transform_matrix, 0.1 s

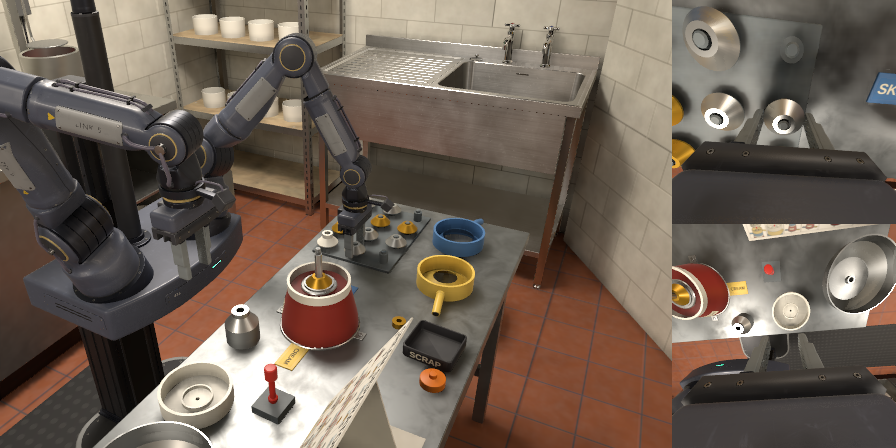R 402 -229 316, 0 0 -100, 1 -100 0, 40. L 419 347 32, 0 0 -100, 1 -100 0, 57. Base. Camera 977 -809 839, -41 77 -50, 88 47 -1
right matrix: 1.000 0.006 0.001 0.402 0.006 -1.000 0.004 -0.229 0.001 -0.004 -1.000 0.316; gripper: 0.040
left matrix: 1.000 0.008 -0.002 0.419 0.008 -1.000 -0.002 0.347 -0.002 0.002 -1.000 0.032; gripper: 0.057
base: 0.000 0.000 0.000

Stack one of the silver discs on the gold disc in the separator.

right matrix: 1.000 0.007 0.002 0.402 0.007 -1.000 0.003 -0.229 0.002 -0.003 -1.000 0.316
left matrix: 1.000 0.008 -0.001 0.419 0.008 -1.000 -0.002 0.347 -0.001 0.002 -1.000 0.037; gripper: 0.052
